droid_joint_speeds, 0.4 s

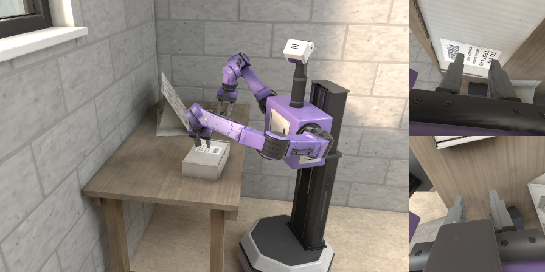R joints 154 47 65 123 -15 -112 42, 356 -159 194, 14 -8 -99, 86 -48 16, 40. L joints 108 28 85 80 -16 -102 -36, 505 24 126, -25 -44 -86, 87 -49 0, 40. Torso joints 568. Base. Camera 826 1336 801, -22 -88 -43, -97 24 0

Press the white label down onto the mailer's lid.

[0.00, 0.00, 0.00, 0.00, 0.00, 0.00, 0.00, 0.57, 0.18, 0.24, -0.09, -0.31, 0.42, -0.61, -0.06, 0.57, 0.000, 0.000, 0.000, 0.000]
